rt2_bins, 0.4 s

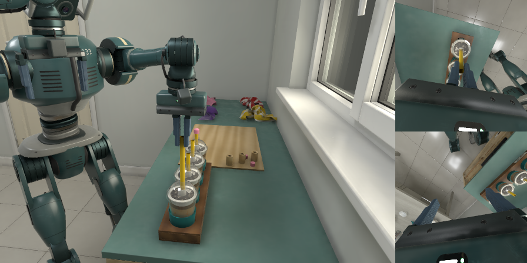R 350 -121 392, 0 0 -100, 0 100 0, 110. L 570 68 272, -1 0 -100, -80 -60 1, 11. Base. Camera 1018 -344 530, -65 67 -36, 72 70 1

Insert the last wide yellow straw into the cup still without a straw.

0 128 128 128 128 128 128 0 127 128 82 126 128 128 255 128 128 128
